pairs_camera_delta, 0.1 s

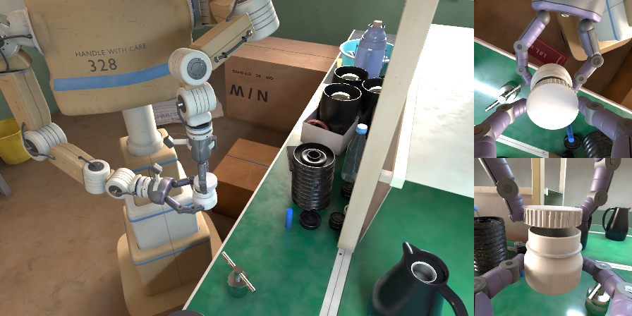R -93 105 901, 98 14 -13, -19 63 -76, 57, tips 0 -37 145, 0 37 146. L -83 57 862, 2 77 63, -4 -63 77, 52, tips 0 34 146, 0 -35 146. Camera 861, -2 -77 -63

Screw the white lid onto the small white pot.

R: position x=+0 y=+0 z=+0 grip=-15 thumb thumb_x=+0 thumb_y=+30 thumb_z=-9 index index_x=+0 index_y=-43 index_z=-15 | L: position x=-6 y=+3 z=+0 rotation rx=-0.1 ry=+0.0 rz=+0.1 grip=-15 thumb thumb_x=+0 thumb_y=-27 thumb_z=-8 index index_x=+0 index_y=+39 index_z=-14
